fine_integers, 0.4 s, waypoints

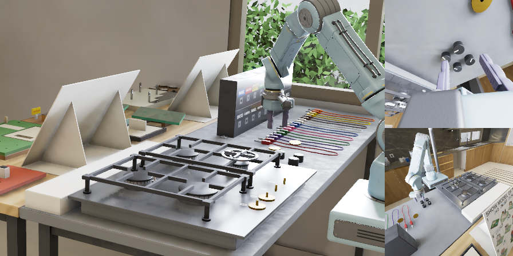R 516 -274 112, -1 0 -100, -49 -87 1, 53. Base. Camera -160 1706 585, 43 -87 -23, -89 -45 5
51594,-27404,11210,30330,-7955,-148,5322,0,0,0

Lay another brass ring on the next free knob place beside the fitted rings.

54402,-36392,4512,30305,-7994,-70,5380,-1,4,0
